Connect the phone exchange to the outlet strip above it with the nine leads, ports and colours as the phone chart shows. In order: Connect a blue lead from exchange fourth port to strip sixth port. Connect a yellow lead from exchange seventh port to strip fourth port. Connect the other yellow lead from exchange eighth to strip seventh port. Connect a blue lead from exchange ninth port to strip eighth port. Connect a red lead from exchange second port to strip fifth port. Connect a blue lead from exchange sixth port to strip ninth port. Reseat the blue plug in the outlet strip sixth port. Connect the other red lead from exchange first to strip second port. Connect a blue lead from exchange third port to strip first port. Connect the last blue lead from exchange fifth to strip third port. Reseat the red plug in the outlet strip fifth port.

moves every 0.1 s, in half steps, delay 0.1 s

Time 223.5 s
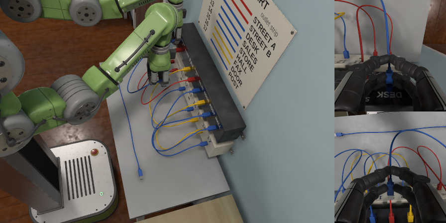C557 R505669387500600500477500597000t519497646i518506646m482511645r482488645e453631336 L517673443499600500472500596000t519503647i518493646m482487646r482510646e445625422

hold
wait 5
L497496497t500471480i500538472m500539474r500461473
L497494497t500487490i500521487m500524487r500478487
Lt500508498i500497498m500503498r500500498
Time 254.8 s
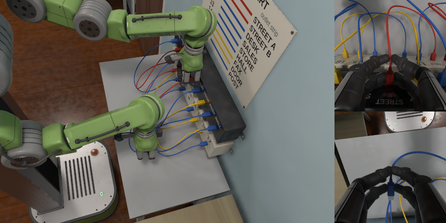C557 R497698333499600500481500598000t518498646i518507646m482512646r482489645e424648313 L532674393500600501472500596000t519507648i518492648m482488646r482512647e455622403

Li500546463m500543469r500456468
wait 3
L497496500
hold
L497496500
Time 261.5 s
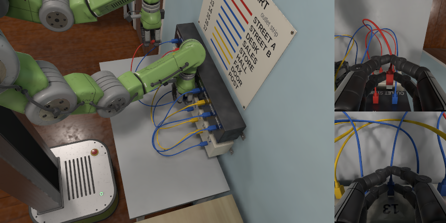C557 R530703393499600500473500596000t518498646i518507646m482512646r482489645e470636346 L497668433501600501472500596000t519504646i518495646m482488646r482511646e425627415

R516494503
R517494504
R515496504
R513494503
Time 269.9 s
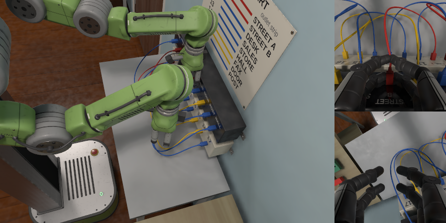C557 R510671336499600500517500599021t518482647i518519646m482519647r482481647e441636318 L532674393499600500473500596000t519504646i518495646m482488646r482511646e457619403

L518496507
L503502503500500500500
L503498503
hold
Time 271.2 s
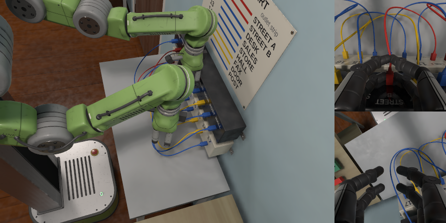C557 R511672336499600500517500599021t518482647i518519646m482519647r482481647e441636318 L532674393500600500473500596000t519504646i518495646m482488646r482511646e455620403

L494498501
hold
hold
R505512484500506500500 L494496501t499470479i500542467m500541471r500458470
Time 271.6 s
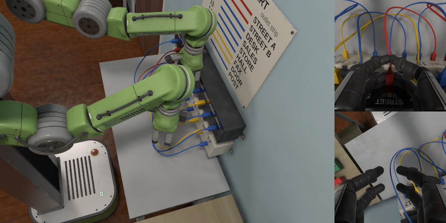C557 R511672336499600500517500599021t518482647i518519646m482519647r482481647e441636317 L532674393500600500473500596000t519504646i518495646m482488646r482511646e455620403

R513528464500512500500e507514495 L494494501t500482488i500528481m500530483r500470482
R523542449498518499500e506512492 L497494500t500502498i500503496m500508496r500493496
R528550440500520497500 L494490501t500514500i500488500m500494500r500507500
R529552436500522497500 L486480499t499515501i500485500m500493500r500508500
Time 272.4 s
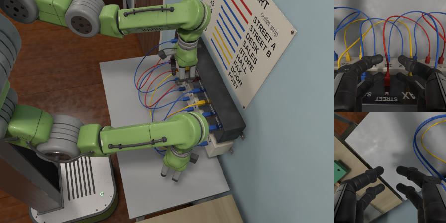C557 R522690315499600501541500591021t518482647i518519646m482519647r482481647e446643315 L524668393501600500471500596025t518521647i518479646m482480646r482520647e450619403

R519530461500514497500 L419502565499478502500i500502500
R509516479 L424514580500474503500
L429520587500472503500
L432522589500472503500
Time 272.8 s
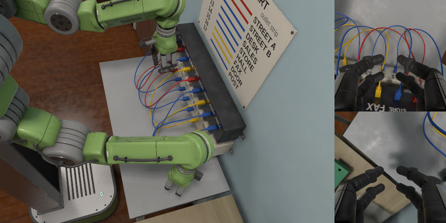C557 R525696307500600501548499587021t518482647i518519646m482519647r482481647e450645313 L506669409501600500454500589021t518519646i518481646m482481646r482519646e430624409

R499498502498500499500 L435524589500472503500
R497498500e500498500 L437526590500472503500e453522516
L440528590500472503500
L445532590502474501500
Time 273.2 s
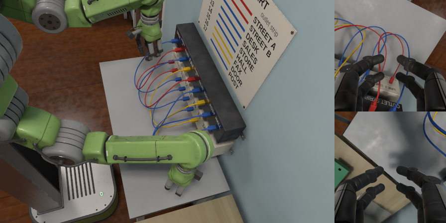C557 R525696308500600500549500587021t518482647i518519646m482519647r482481647e449645313 L494674428500600500437501578021t518519646i518482646m482481646r482519646e419628413

L449538588502474501500
L458544587500472500500
L465552587500472500500
L472560588502472501500
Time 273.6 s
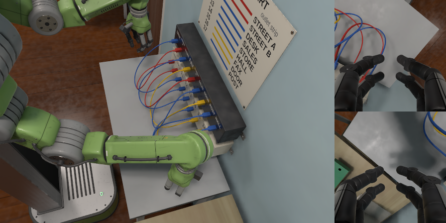C557 R525696308500600500549500587021t518482647i518519646m482519647r482481647e449645313 L486682444500600499424501566021t518519646i518482646m482481646r482519646e415631414

L477562585503472500500
L484554570503476500500
L488540552503482500500
L494522529
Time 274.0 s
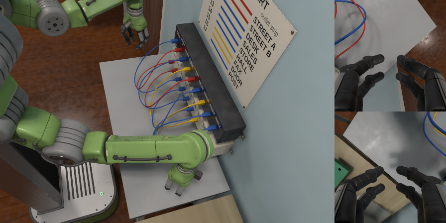C557 R525696308500600500548500587021t518482647i518519646m482519647r482481647e449645313 L481694460500600499414500551021t518519646i518482646m482481646r482519646e417635418

L497506510
hold
hold
L498500499
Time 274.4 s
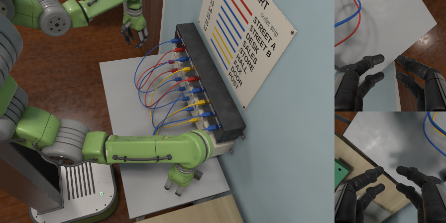C557 R525696308500600500548500587021t518482647i518519646m482519647r482481647e449645313 L481695463500600500413500549021t518519646i518482646m482481646r482519646e417636419

hold
hold
hold
hold
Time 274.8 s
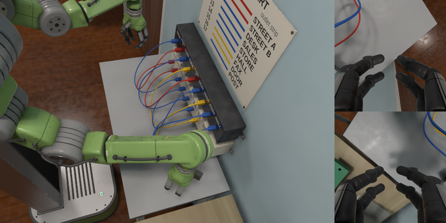C557 R525696308500600500548500587021t518482647i518519646m482519647r482481647e449645313 L481696463500600500413500549021t518519646i518482646m482481646r482519646e417636419

hold
hold
hold
hold
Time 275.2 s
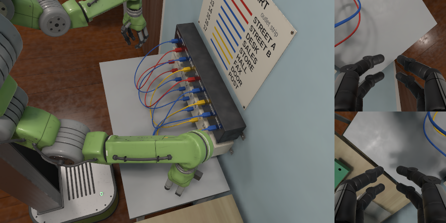C557 R525696308500600500548500587021t518482647i518519646m482519647r482481647e449645313 L481696463500600500413500549021t518519646i518482646m482481646r482519646e417636419

hold
hold
hold
hold
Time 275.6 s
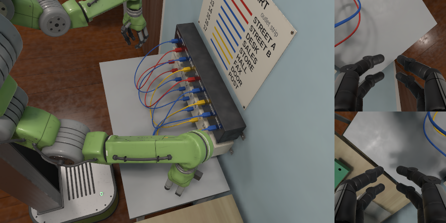C557 R525696308500600500548500587021t518482647i518519646m482519647r482481647e449645313 L481696463500600500413500549021t518519646i518482646m482481646r482519646e417636419

done
